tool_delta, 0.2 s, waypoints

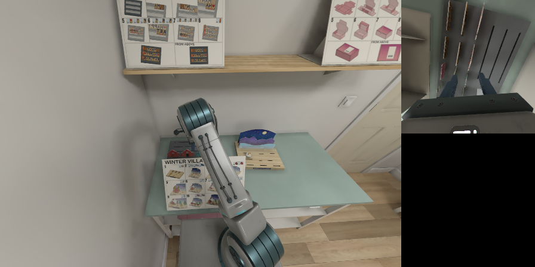R -60 675 600, 0 100 0, -34 0 94, 50. Base. Head -3 43. Camera 810, 0 68 73, 100 0 0

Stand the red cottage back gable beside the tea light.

R554520495500501515500 B500500500
